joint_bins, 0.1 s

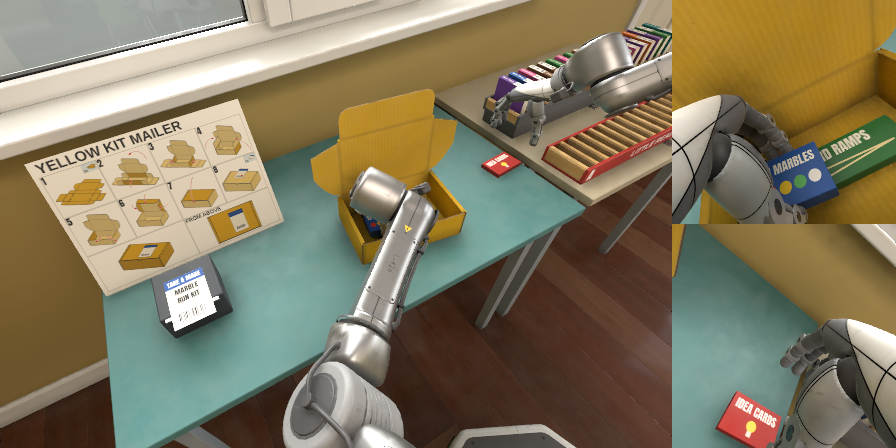R joints 19 103 -56 115 37 -31 79, 517 -590 125, 0 0 -100, 96 -29 0, 89, tips 10 -2 134, 25 104 135, 7 104 135, -12 104 132. L joints 54 3 -62 75 29 -60 52, 641 -217 41, -10 -18 -98, -87 49 0, 52, tips 13 -14 134, 25 -82 135, 7 -83 135, -10 -84 132. Torso joints 646. Base. Camera 317 232 649, 48 -46 -75, -74 -67 -7

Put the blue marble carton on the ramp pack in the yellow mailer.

129 124 127 122 132 131 121 220 128 128 128 128 128 128 128 128 128 128 128 128 128 128 128 128 128 128 128 130 128 128 128 128 128 128 128 128 128 128 128 128 128 128 128 128
